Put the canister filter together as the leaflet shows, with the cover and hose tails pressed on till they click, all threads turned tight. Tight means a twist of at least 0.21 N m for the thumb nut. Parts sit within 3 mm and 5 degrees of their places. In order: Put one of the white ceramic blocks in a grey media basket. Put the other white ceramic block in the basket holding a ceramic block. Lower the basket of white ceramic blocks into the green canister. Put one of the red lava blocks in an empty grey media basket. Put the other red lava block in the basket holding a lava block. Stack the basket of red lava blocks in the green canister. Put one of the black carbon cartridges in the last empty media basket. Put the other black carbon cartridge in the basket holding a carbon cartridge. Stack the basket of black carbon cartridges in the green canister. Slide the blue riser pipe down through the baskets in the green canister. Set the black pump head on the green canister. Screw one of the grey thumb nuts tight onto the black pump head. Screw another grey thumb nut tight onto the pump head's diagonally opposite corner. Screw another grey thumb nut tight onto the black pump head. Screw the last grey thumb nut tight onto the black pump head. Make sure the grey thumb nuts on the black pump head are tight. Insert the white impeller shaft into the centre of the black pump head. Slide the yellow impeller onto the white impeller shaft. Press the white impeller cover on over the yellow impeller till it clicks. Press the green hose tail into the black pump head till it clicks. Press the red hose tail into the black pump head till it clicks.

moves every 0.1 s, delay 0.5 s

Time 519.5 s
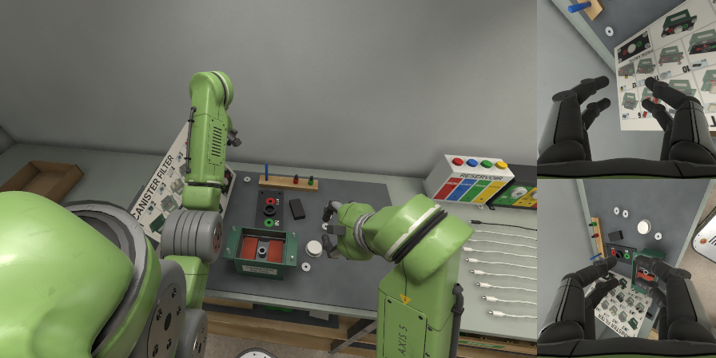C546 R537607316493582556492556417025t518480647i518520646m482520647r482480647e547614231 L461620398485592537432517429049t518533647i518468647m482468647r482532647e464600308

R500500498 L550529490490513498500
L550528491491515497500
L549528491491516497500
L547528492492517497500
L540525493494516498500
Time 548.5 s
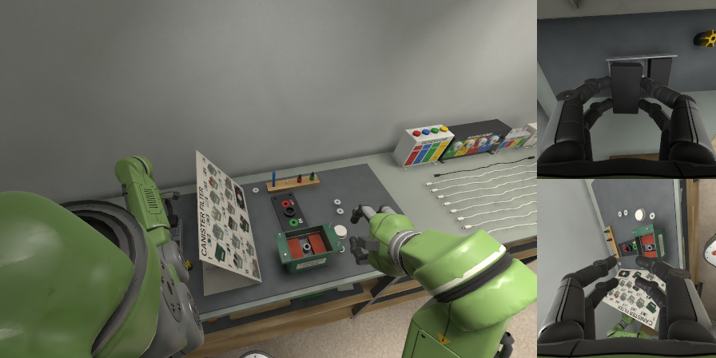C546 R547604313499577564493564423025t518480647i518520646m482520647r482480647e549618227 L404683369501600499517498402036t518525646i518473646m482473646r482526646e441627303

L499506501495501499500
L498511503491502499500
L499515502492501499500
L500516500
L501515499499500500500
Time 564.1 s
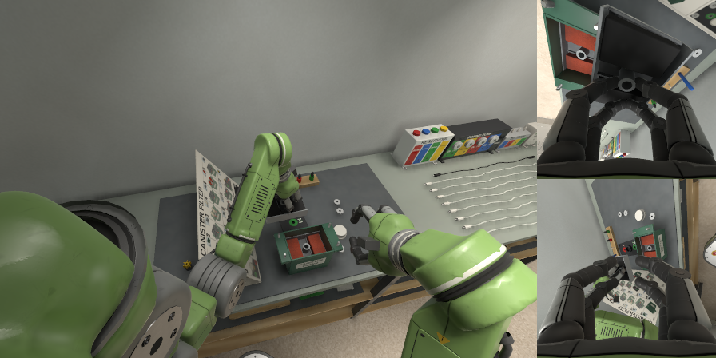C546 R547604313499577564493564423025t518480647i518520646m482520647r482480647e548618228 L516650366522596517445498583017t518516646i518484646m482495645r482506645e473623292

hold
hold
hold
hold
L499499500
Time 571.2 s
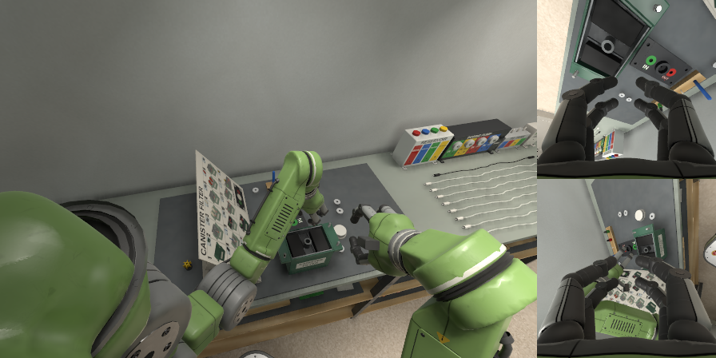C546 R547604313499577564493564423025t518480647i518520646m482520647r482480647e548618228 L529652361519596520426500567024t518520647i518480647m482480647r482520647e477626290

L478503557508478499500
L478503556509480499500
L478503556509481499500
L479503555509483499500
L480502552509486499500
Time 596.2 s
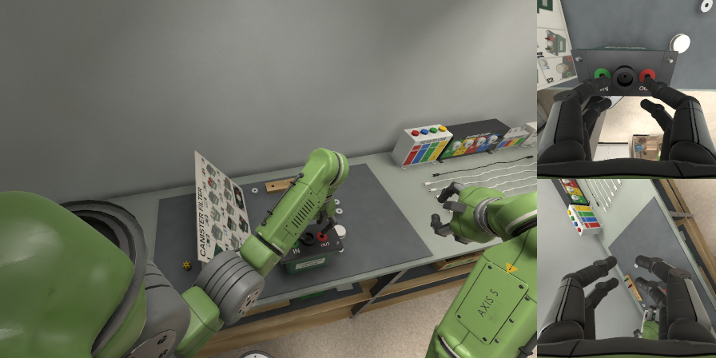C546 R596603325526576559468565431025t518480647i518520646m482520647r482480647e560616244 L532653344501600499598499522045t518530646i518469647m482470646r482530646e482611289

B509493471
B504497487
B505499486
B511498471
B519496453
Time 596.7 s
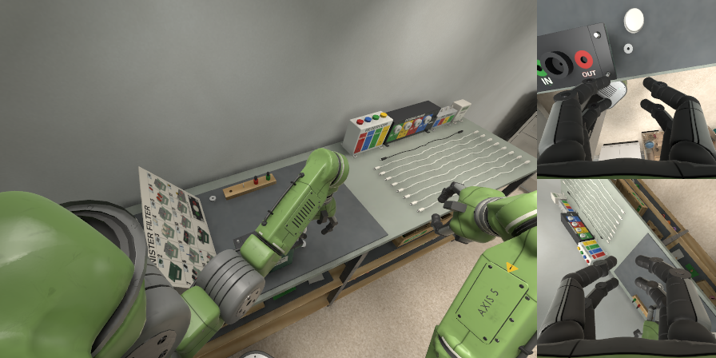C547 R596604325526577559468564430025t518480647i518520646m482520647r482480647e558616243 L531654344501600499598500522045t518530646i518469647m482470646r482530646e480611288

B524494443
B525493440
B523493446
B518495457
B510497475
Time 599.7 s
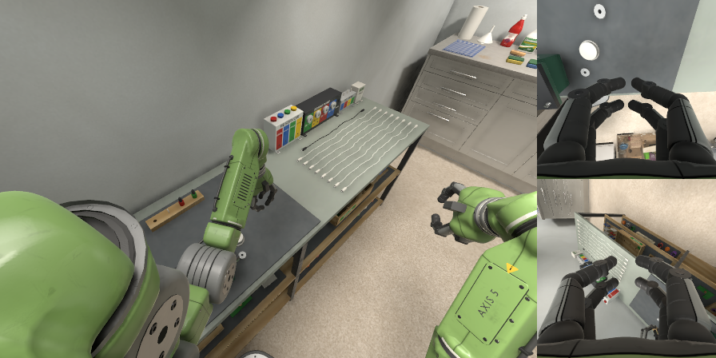C546 R596604325526576559468564431025t518480647i518520646m482520647r482480647e559616244 L490656371509600504573491568014t518516645i518487645m482486644r482514644e467615297

L441513498499485499500
L442513495499485499500
L442513494499485500500
L443514491498485500500
L443514490497486500500
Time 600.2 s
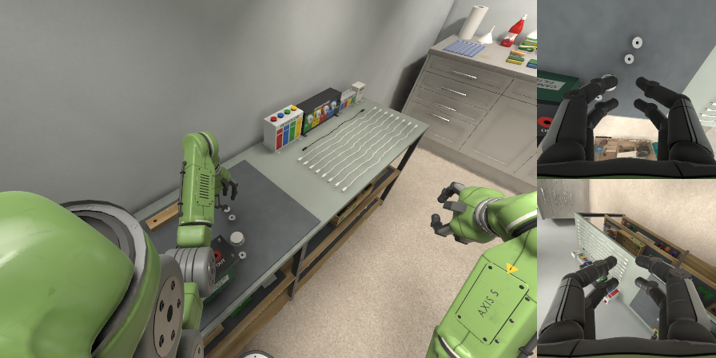C546 R596604325526576559468564431025t518480647i518520646m482520647r482480647e559616244 L458662377511599508551487585024t518520647i518480647m482480646r482520646e458618298

L443514490497487501500
L442513490497487502500
L443514489496488502500
L444514488496489503500
L446514489497492505500
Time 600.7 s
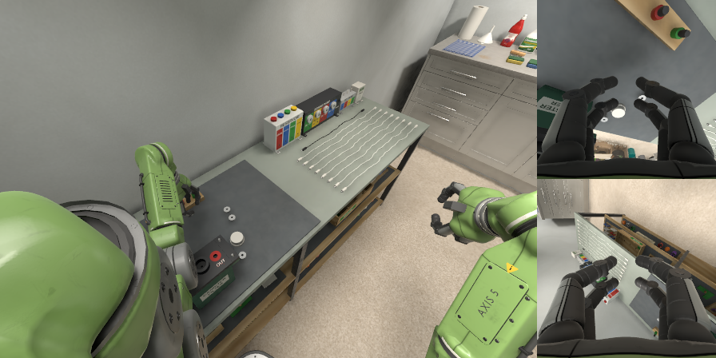C546 R596604325526576559468564431025t518480647i518520646m482520647r482480647e559616244 L426670375512599508525489596024t518520647i518480647m482480646r482520646e447620299

L449513491497494506500
L460511493497497506500
L473508495499499506500
L487504497500500504500
hold
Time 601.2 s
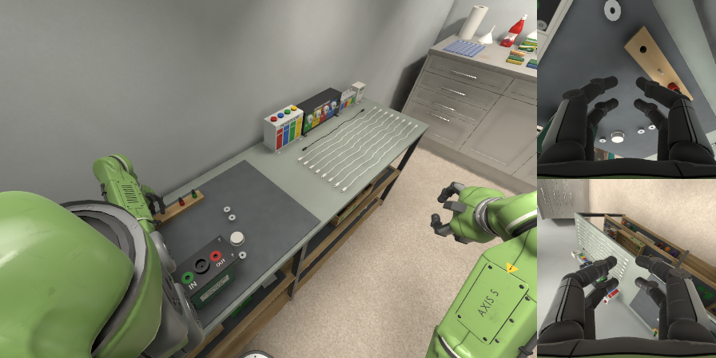C546 R596604325526576559468564431025t518480647i518520646m482520647r482480647e560616244 L395678370509600504502496600024t518520647i518480647m482480646r482520646e433618304

hold
hold
hold
hold
hold
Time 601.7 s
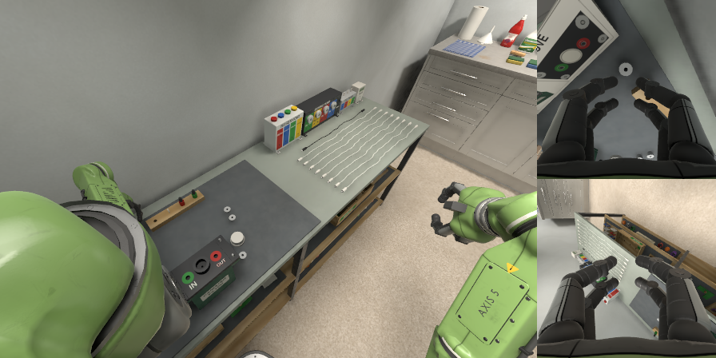C546 R596604325526576559468564431025t518480647i518520646m482520647r482480647e560616244 L376684367501600500496500600024t518520647i518480647m482480646r482520646e425616307

L501499499
hold
L501499499
L501499499
hold
L498505498
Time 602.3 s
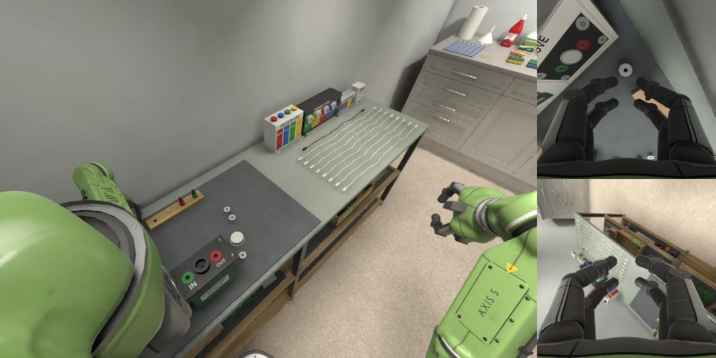C546 R596604325526576559468564431025t518480647i518520646m482520647r482480647e560616244 L376684367500600500496500600024t518520647i518480647m482480646r482520646e425616307

L493516497
L491523497
L492523497
L495520498500500501500
L498517498
L500514499
L500514498
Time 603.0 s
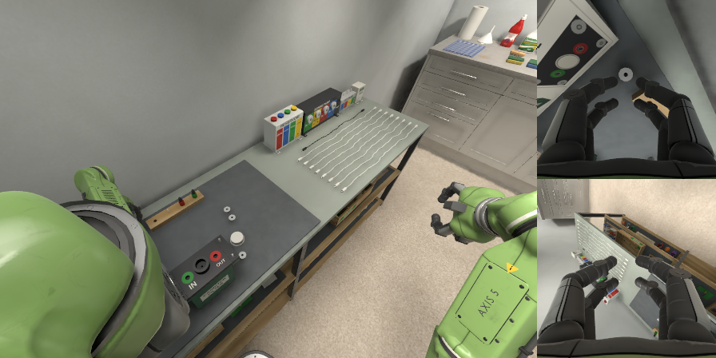C546 R596604325526576559468564431025t518480647i518520646m482520647r482480647e560616244 L374689366500600500497500600024t518520647i518480647m482480646r482520646e424617308

L500510498
L500504499
hold
hold
Lt500497500i500503500m500502500r500498500
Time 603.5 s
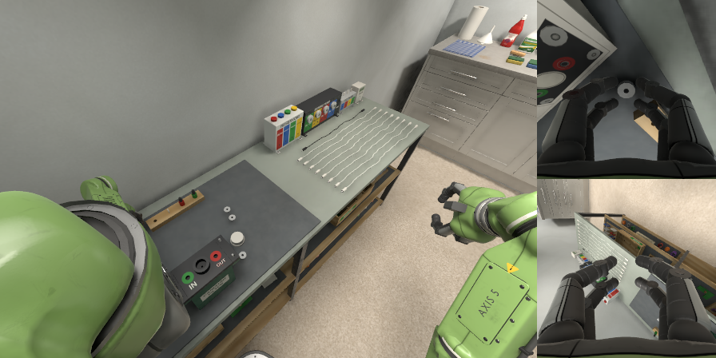C546 R596604325526576559468564431025t518480647i518520646m482520647r482480647e560616244 L372699366500600500496500600024t518520647i518480647m482480646r482520646e421617310

Lt500494500i500505500m500504500r500496500
Li500505500m500504500r500496500
Lt500494500i500505500m500504500r500496500
Lt500495500i500505500m500505500r500496500
Lt500495500i500505500r500495500
Lt500495500i500505500m500505500r500495500
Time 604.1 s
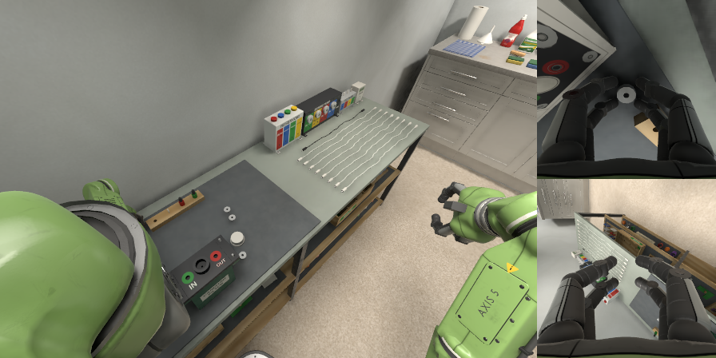C546 R596604325526576559468564431025t518480647i518520646m482520647r482480647e560616244 L372701366500600500496500600023t518520647i518480647m482480646r482520646e421617310

Lt500495500i500505500m500505500r500495500
Lt500495500i500506500m500505500r500495500
Lt500498500i500504500m500501500r500499500
Lt500497498i500505497m500505498r500495498
Lt500496497i500507496m500506497r500494497
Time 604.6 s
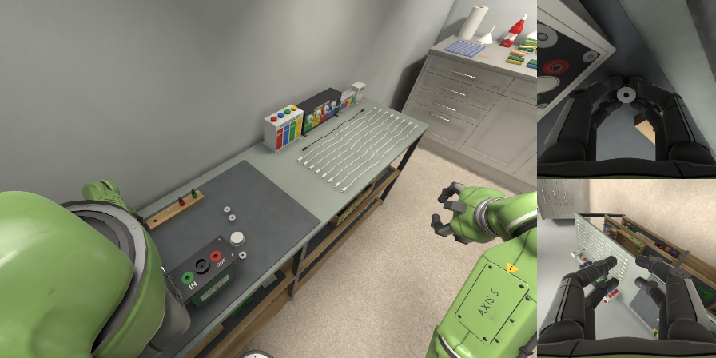C546 R596604325526576559468564431025t518480647i518520646m482520647r482480647e560616244 L372701366500600500496500600007t518511647i518488647m482487646r482513646e421617310

Lt500494497i500508496m500507497r500492497
Lr500494498
hold
hold
hold
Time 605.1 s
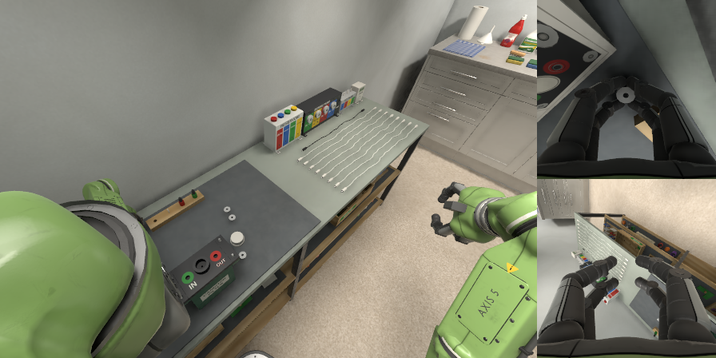C546 R596604325526576559468564431025t518480647i518520646m482520647r482480647e560616244 L371701366500600500496500600000t518506647i518492647m482491647r482509647e421617310

R512499497500503500500 L500491499
R526499496500506501500 L500483499
R539499494500510501500 L500473500
R549499493500512501500 L501467499
R553499492500512500500 L504466501500499500500
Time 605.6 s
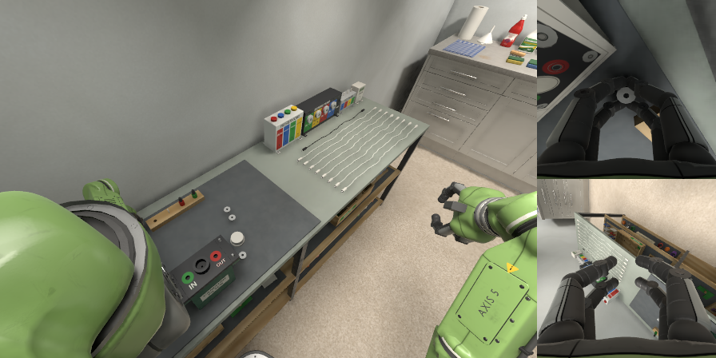C546 R596604325526576559468564431025t518480647i518520646m482520647r482480647e560616244 L372701366500600500496500600000t519505646i518493646m482493646r482506646e421617310

R550498492500511499500 L510470502500498499500
R539499494500508498500 L520477506499495498500
R527499496500505498500 L531483510499492496500
R514499497 L542484513499488495500
L550481514499486495500
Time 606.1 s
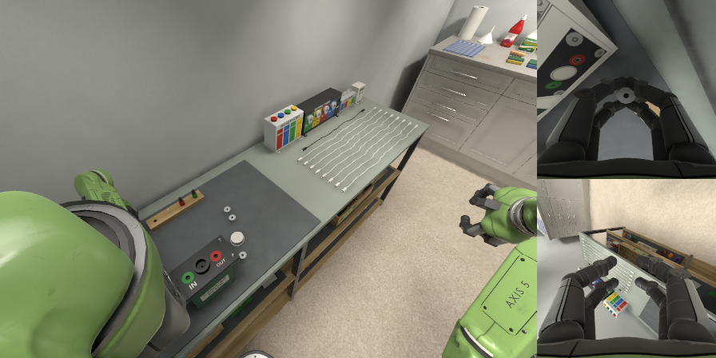C546 R615603323534577554457563436025t518480647i518520646m482520647r482480647e566614246 L372689366499600500496500600000t519505646i518493646m482493646r482506646e423617309

Re500502500 L555480512498485495500e521497502
L556480510497484495500
L557481507496483495500
L558482503496484496500
L558482500496488496500
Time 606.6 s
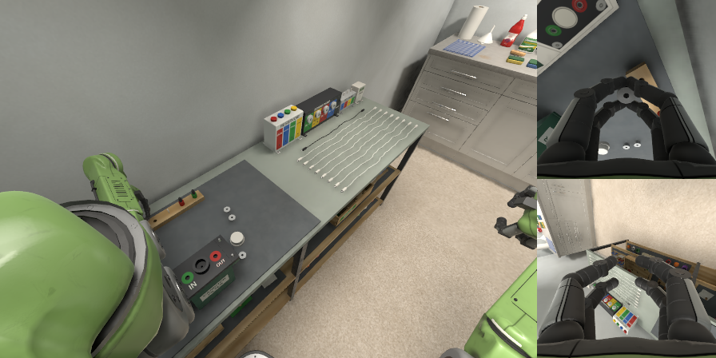C546 R630603321540577550451564441025t518480647i518520646m482520647r482480647e573612249 L387678372505600500481501598000t519505646i518493646m482493646r482506646e428616309

L558483497497492497500
L558485494497496497500
L559486491497498498500
L559487488497499498500
L558488485
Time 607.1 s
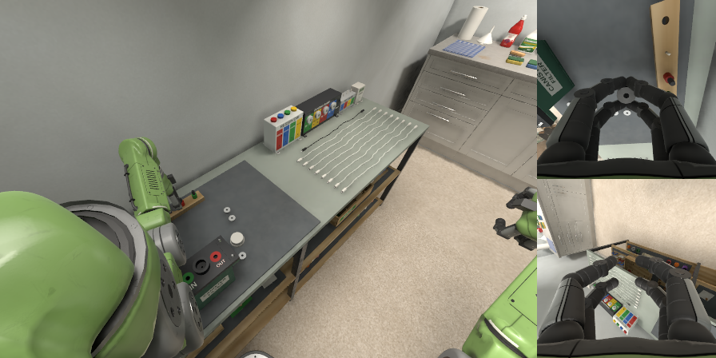C546 R630604321541577550452564441025t518480647i518520646m482520647r482480647e572613249 L418669376512599497454509589000t519505646i518493646m482493646r482506646e440617308

L558489483498502499500
L557491481498503500500
L557492479498504500500
L556493478499504500500
L555494476499505500500
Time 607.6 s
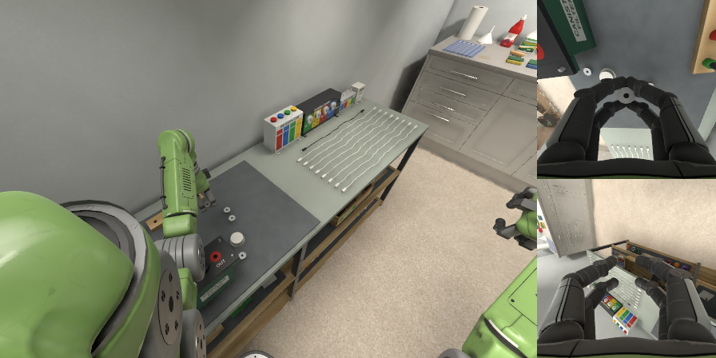C546 R630604320541577550451564441025t518480647i518520646m482520647r482480647e572613249 L450662372515599493449514585000t519505646i518493646m482493646r482506646e452617303

L555495474500506500500
L554495473500507500500
L553496471500507500500
L553498469500507500500
L552498468501508501500
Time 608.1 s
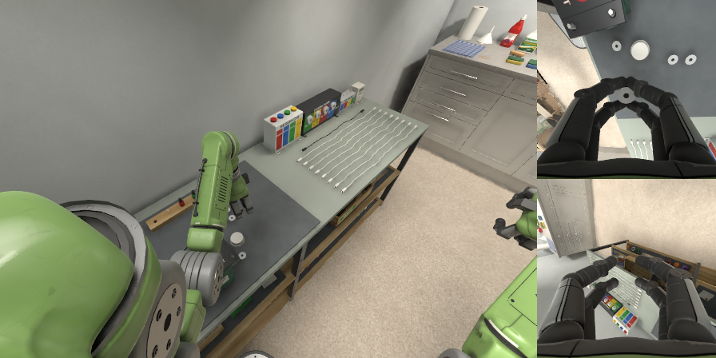C546 R630604321541577550451564441025t518480647i518520646m482520647r482480647e572613249 L480657362514599490454515587000t519505646i518493646m482493646r482506646e463617295

L551499467501508501500
L550500465501508501500
L548500464501509501500
L546501462502509501500
L545501460502508501500
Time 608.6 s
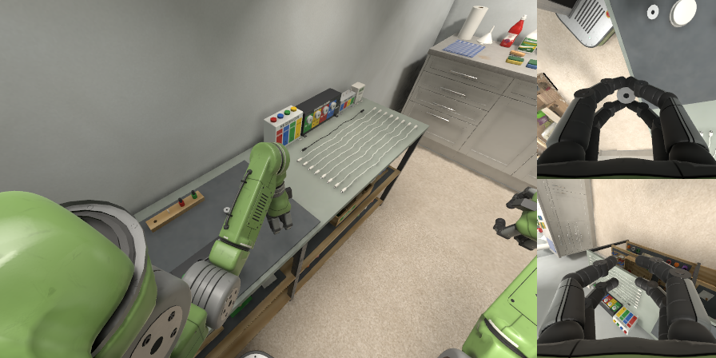C546 R630604321541577550451564441025t518480647i518520646m482520647r482480647e572613250 L509655346511599490465513593000t519505646i518493646m482493646r482506646e470618288

L544502458502507501500
L542503456503507502500
L539504454503507502500
L536505453503507501500
L531505455503506501500
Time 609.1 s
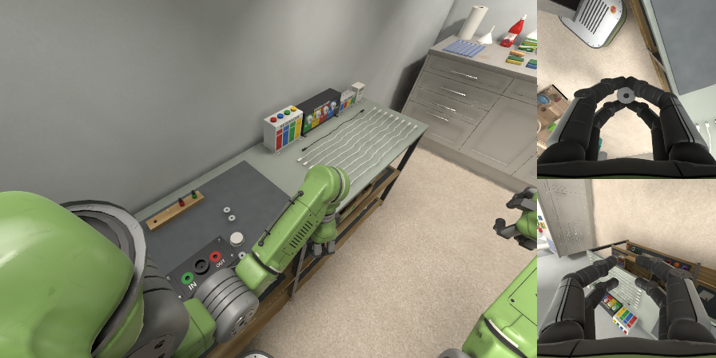C546 R630604321541577550451564441025t518480647i518520646m482520647r482480647e572613250 L536656327505600492479509597000t519505646i518493646m482493646r482506646e478620284

L523504463503504501500
L515502474502503500500
L506501486
hold
L498500500
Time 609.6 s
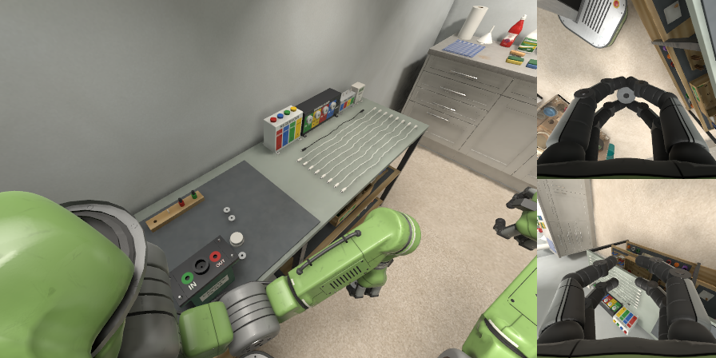C546 R630604321541577550451564441025t518480647i518520646m482520647r482480647e572613250 L557658303500600497492503600000t519505646i518493646m482493646r482506646e489622278

hold
hold
hold
hold
L498499500
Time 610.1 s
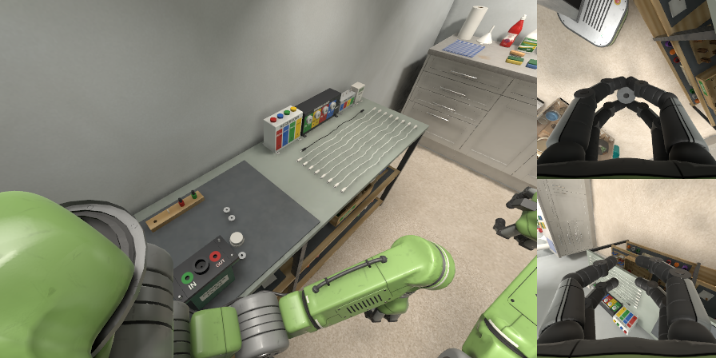C546 R630604321540577550451564441025t518480647i518520646m482520647r482480647e572613250 L563659294500600500495500600000t519505646i518493646m482493646r482506646e493623275

hold
hold
L498500500
hold
B501499503
B501498512
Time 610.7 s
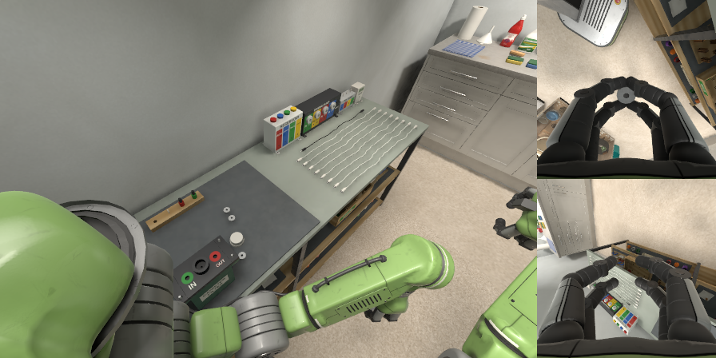C546 R630604321540577550451564441025t518480647i518520646m482520647r482480647e572613250 L563659294500600500495500600000t519505646i518493646m482493646r482506646e493623275

B503496526
B504494540
B506492551
B506491560
B507490568
B508489573
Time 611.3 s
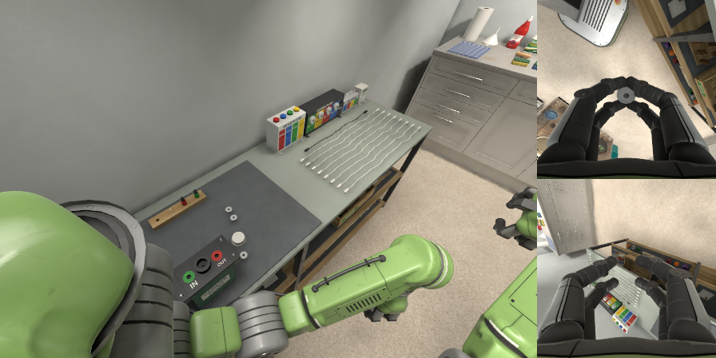C546 R630604321540577550451564441025t518480647i518520646m482520647r482480647e572613249 L563659294500600500495500600000t519505646i518493646m482493646r482506646e493624275

B509489575
B509489575
B508489571
B507490565
B506492557
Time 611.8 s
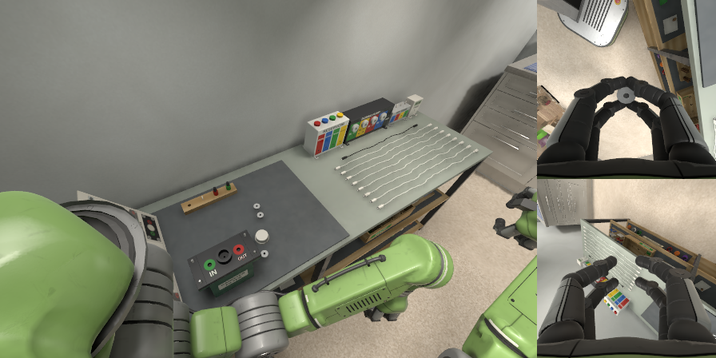C546 R630604321540577550451564441025t518480647i518520646m482520647r482480647e572613248 L563659294500600500495500600000t519505646i518493646m482493646r482506646e494624275

B505493548
B504495536
B502497523
B501498510
B501498508
